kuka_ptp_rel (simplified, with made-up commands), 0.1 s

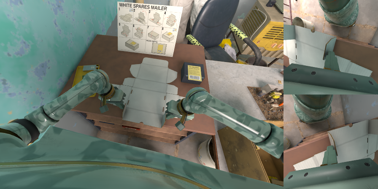R joints 43 35 -72 112 80 -87 94, 343 -63 56, -1 34 -94, -1 94 34, 0. L joints 12 37 -30 116 86 -107 75, 343 176 57, 0 -35 -94, -1 94 -35, 0. Torso joints 392. Base. Head 13 59. Camera 114 16 613, 50 12 -86, 23 -97 0

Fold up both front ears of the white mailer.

R: PTP_REL {A1 0.04, A2 -2.94, A3 -1.12, A4 -2.28, A5 -1.49, A6 -0.77, A7 1.26}
L: PTP_REL {A1 0.33, A2 -2.35, A3 -1.83, A4 -0.97, A5 -3.06, A6 -0.01, A7 0.72}
